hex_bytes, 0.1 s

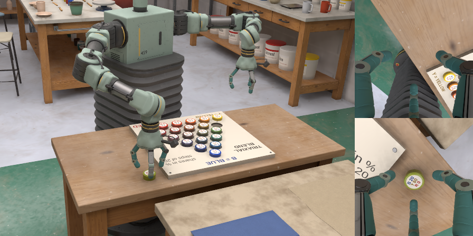R -67 812 1340, 0 100 0, -80 0 -60, 78, tips 0 -47 146, 41 24 146, -40 23 146. L 337 724 1945, 0 100 0, 40 0 -92, 91, tips 0 54 147, 46 -27 147, -47 -27 146. Base. Camera 853, 2 42 91, 100 -4 0

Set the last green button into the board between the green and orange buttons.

7FE80383B8008008007A58008358007DA7E680282F7E58008008008008008008005B7800800800800800800800800800800800800
